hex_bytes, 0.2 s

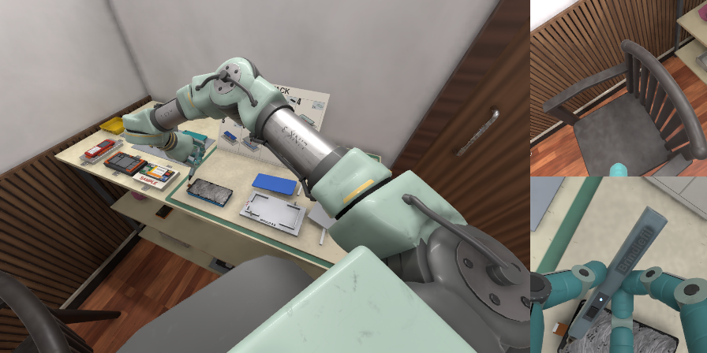R -237 463 530, 23 82 52, 92 -1 -39, 9, tips 0 -19 146, 6 7 143, -6 7 144. L -588 242 -78, -60 58 55, 57 -17 80, 142, tips 0 82 147, 71 -41 147, -71 -41 147. Base. Head -33 47. Camera 577, 0 73 68, 100 0 0

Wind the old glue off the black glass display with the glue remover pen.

800800800800800800FFF800800800800800800800800800800800800800800800000800800800800800800800800800800800800800800
